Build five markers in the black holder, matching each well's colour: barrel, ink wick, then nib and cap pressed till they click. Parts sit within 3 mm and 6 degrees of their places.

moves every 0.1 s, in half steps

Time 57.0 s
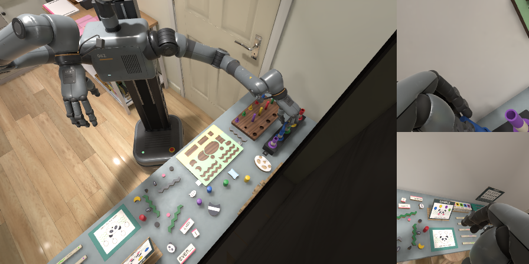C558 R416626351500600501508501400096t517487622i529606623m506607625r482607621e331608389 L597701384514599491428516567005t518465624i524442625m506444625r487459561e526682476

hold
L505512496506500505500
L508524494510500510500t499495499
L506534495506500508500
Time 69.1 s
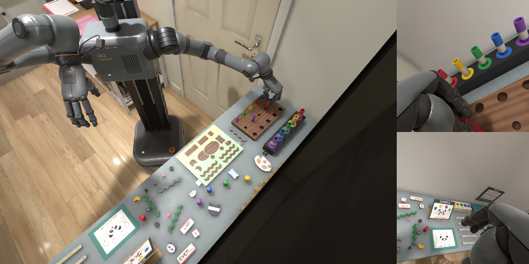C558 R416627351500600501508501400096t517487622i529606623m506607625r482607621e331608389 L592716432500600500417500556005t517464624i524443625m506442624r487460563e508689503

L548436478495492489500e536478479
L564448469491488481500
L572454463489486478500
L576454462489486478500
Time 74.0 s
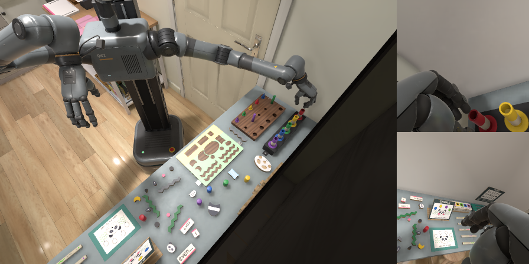C558 R416627351500600501508501400096t517487622i529606623m506607625r482607621e331608389 L625708419500600499408500539021t516472624i525434625m506435624r487460566e529675474

L433496571501504502500
L431500575500504500500
L429502576500504500500
L433504571501504502500
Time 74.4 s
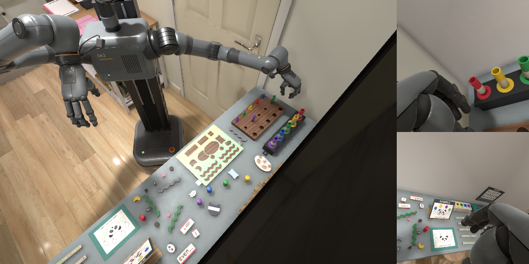C558 R416627351500600501508501400096t517487622i529606623m506607625r482607621e331608389 L610707435501600499409501541021t516472624i525434625m506435624r487460566e519683493

L440514561501504502500
L454530548
L476550528501502502500
L491558509t501495500i500505500m500503501e483514510
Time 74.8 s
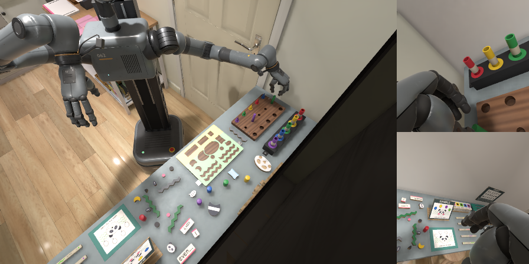C558 R416626351500600501508501400096t517487622i529606623m506607625r482607621e331608389 L602714443501600499410501543021t516472624i525435625m506435624r487460566e509689502

L500552500501500502500m500504501
L500536500t501497499i500501500m500501500
L499518498t500499500i500501500m500502500
hold
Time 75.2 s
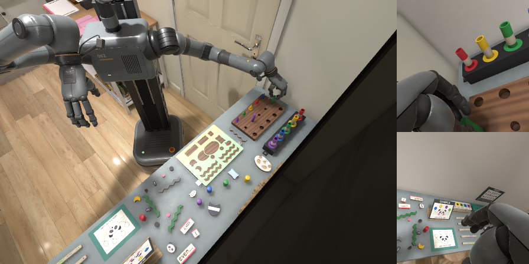C558 R416627351500600501508501400096t517487622i529606623m506607625r482607621e331608389 L602721443500600500410500543013t517468624i525438625m506438625r487460566e508691503

Lm500502500
hold
Lt500495500i500505500m500505500
Lt500493500i499506500m500506500
Lt500493500i499506500m500506500
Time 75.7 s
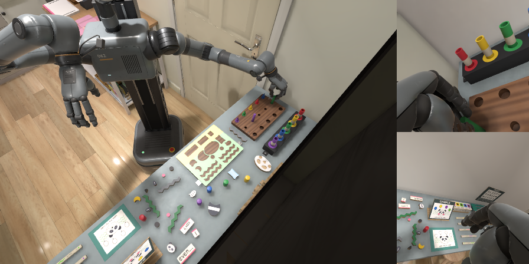C558 R416627351500600501508501400096t517487622i529606623m506607625r482607621e331608389 L602721443500600500410500543007t517465624i524442625m506442625r487460566e508691503

Lt500497499i500502499m500502499
L498500501t501493498i500503499m500503498r500500499
Lr500500498
L500494500r500500497
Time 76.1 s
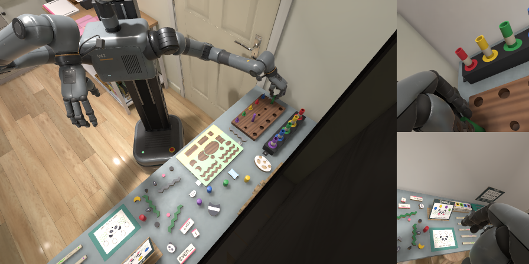C558 R416627351500600501508501400096t517487622i529606623m506607625r482607621e331608389 L602721443500600500410500543005t517464625i524443625m506443625r487460565e507691503

L500478500i500503499
L500458493
L500438476499504496500t500494498r500499498
L499430451496506491500
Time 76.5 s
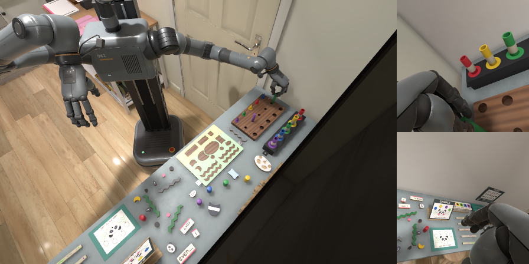C558 R416627351500600501508501400096t517487622i529606623m506607625r482607621e331608389 L602713441501600499410502544005t517464624i524443625m506443625r487460563e510688502

L500440426493508487500
L502450407491512484500
L506456402490512483500
L504460400490512483500
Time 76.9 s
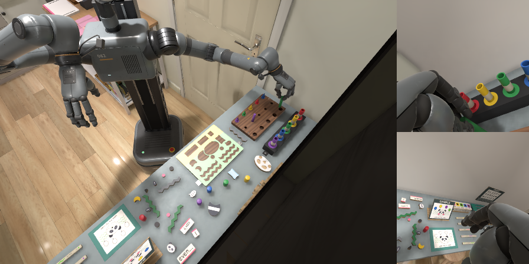C558 R416627351500600501508501400096t517487622i529606623m506607625r482607621e331608389 L603701422512599493415514550005t517464624i524443625m506443625r487459562e515688495

L503458402489512481500
L502460407489512481500e522492462
L501468420491512484500
L503484439492510489500
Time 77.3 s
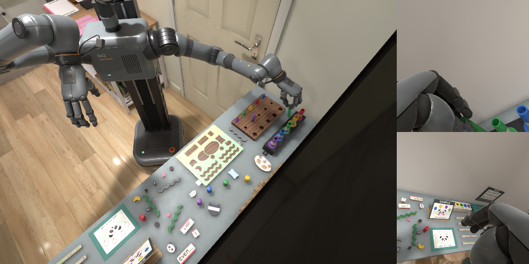C558 R416626351500600501508501400096t517487622i529606623m506607625r482607621e331608389 L604693402523596485422528556005t517464624i524443625m506443625r487459562e520686487

L502506462494504492500
L501520482
L501516494
hold
